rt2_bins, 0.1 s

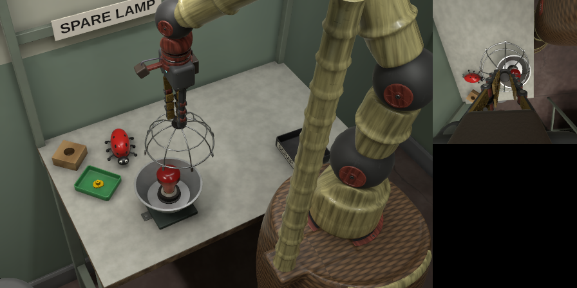R 386 257 294, 1 -2 -100, -100 0 -1, 24. Camera -504 625 1241, 60 -32 -74, -43 -90 4

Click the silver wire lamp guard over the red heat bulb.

0 120 138 116 128 128 128 229
